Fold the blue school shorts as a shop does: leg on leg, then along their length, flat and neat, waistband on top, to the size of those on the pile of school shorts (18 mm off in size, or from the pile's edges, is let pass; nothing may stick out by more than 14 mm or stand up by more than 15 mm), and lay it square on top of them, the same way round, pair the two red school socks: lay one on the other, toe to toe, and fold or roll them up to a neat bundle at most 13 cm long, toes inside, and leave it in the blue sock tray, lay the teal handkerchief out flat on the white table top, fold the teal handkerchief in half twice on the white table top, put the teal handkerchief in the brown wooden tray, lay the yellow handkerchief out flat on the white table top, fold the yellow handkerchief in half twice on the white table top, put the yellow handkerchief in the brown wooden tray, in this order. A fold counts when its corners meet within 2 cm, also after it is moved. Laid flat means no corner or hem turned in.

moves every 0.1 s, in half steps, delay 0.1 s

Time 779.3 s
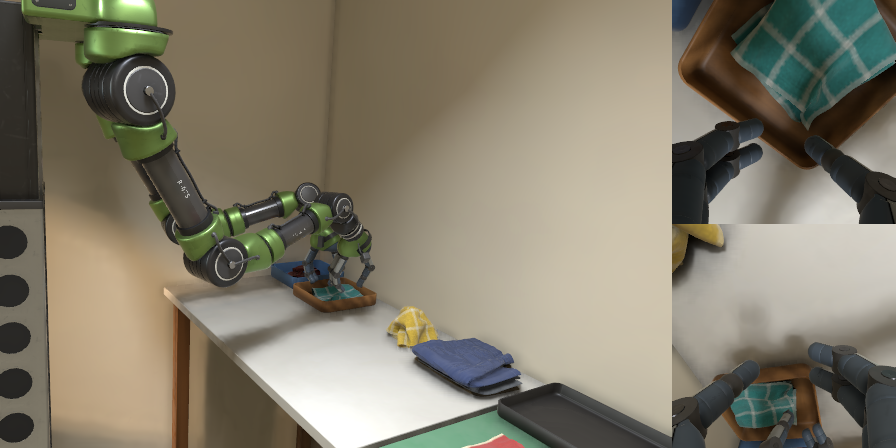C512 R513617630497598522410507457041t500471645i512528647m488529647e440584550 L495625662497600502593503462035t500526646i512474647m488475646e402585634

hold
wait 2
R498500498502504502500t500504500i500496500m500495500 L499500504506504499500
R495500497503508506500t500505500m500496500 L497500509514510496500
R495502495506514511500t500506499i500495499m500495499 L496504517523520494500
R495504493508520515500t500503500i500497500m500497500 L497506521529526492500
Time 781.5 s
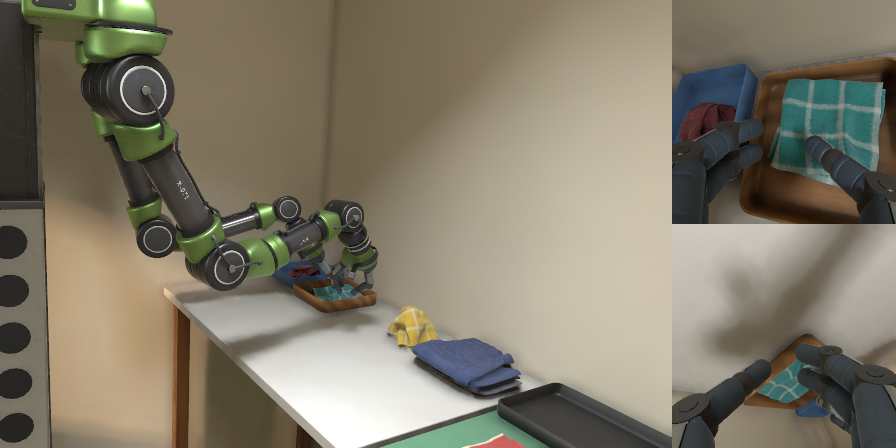C512 R512620628480585549404473509020t500481645i512518647m488518647e442584546 L496621677536568564551543426035t500526646i512474647m488475646e387592625

R505500493508526515500 L502478498536532501500
R505500493508526515500 L502478498536530501500
R507500493506526515500 L501478494536530501500
R507500493506526515500 L501476492536530501500
R509500493506526515500 L498476488537532503500
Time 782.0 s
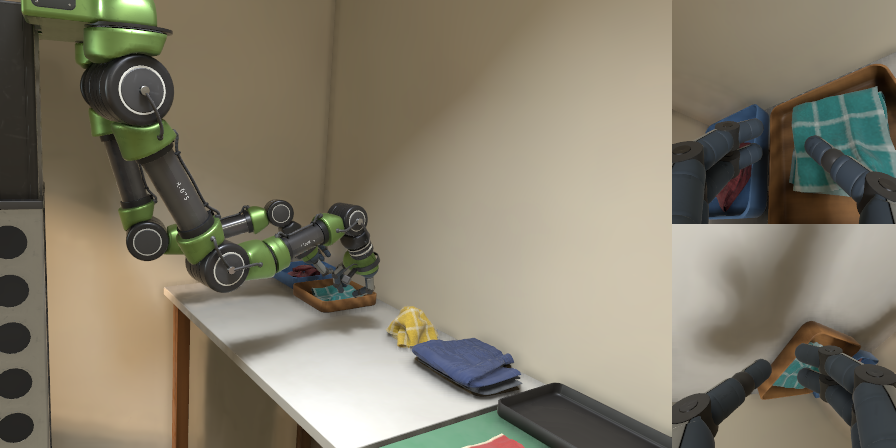C512 R513620627481580557411461525020t500481645i512518647m488518647e442585545 L497616677552550570534562430035t500526646i512474647m488475646e382594623

R509500493506528513500 L498476488537532503500
R509500493506528513500 L500474486537530503500
R509500491506528513500 L500476484537530504500
R511500490506526513500 L499476480539530504500
R513502490506526513500 L497478478539530504500
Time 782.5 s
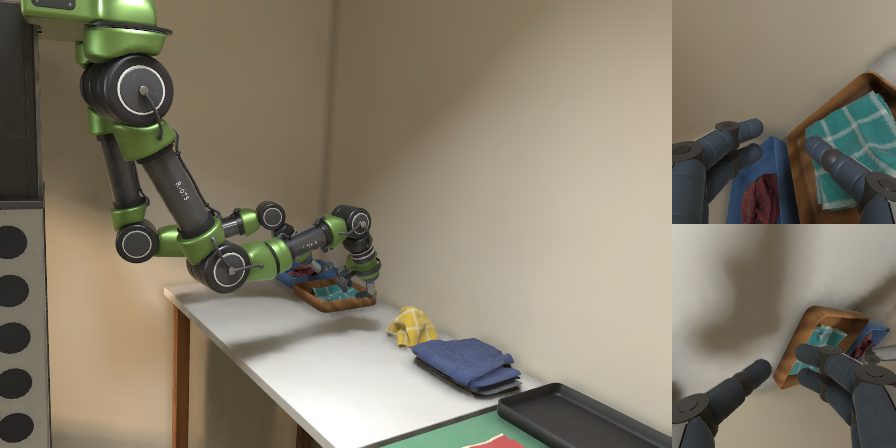C512 R516620625486575564422451540020t500481645i512518647m488518647e443585544 L498611675567532567518581443035t500526646i512474647m488475646e376595621

R513502490506526513500 L496480476537530504500
R510502488506528513500 L496480474537530506500
R510500488506528511500 L494480473537530506500
R512500486506528511500 L494480471537530506500
R514502486506528511500 L492482471537528506500
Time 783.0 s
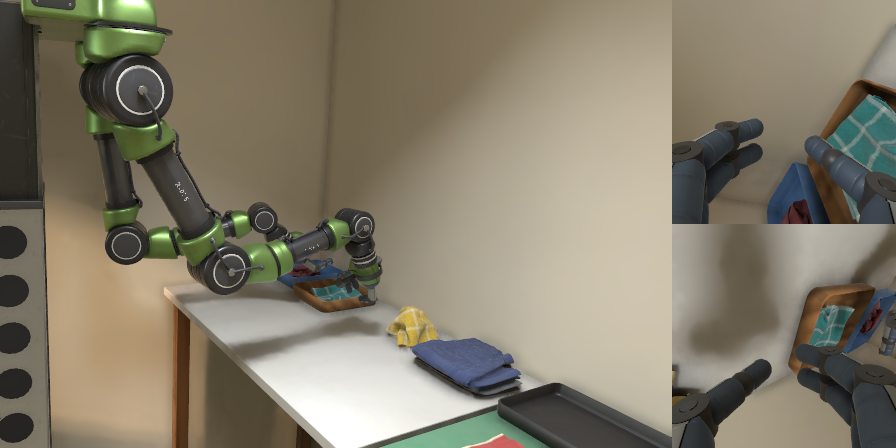C512 R519621623492571570437442552020t500481645i512518647m488518647e443585542 L498606670580517557504594466035t500526646i512474647m488475646e371596619

R514502486504528512500 L491484469537528506500
R514504488504526512500 L492486471535526507500
R509502491503518508500 L495490479525520506500
L496494488
hold
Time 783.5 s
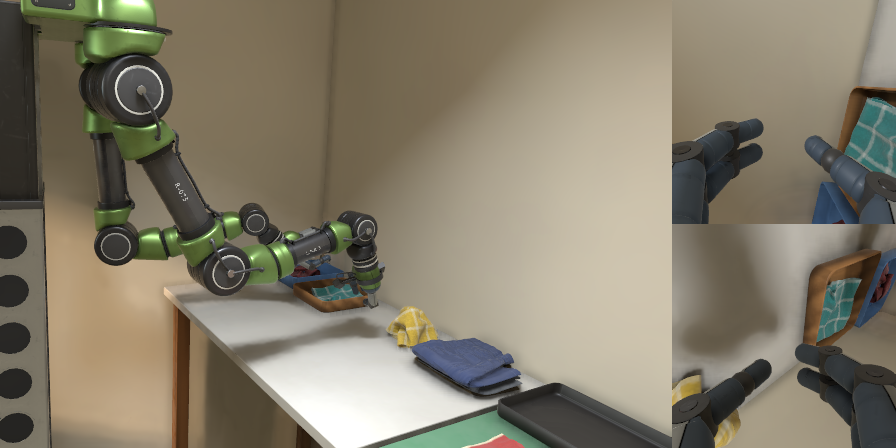C512 R522622621501568573453436560020t500481645i512518647m488518647e444585541 L496603663590509543494600492035t500526646i512474647m488475646e365596617

hold
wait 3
R496496499
hold
hold
hold
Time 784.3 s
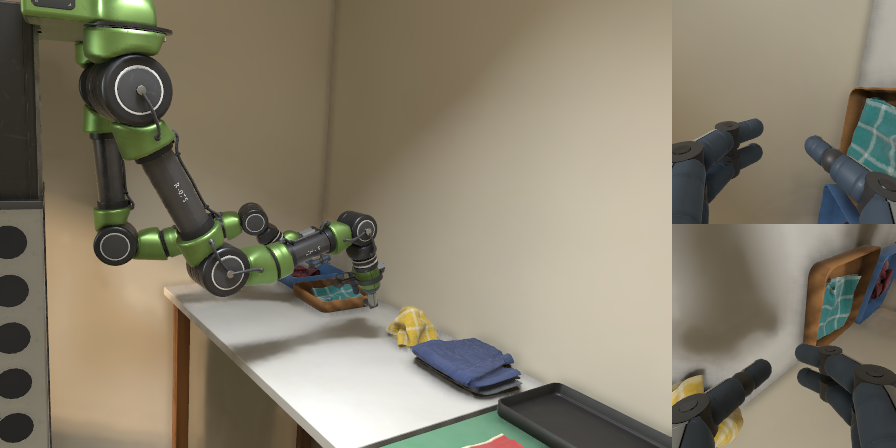C512 R522621621501568573454435561020t500481645i512518647m488518647e443585541 L496603663590509542494600493035t500526646i512474647m488475646e365596617

R505500493501510504500 L494496489512510502500
R510502488501520508500 L490492477525518506500
R514504484504526512500 L487492468536526509500
R513504482504528512500 L486490464540528508500
R515504481504528512500 L486492464540528510500
R515504481504528512500 L484494464538528510500
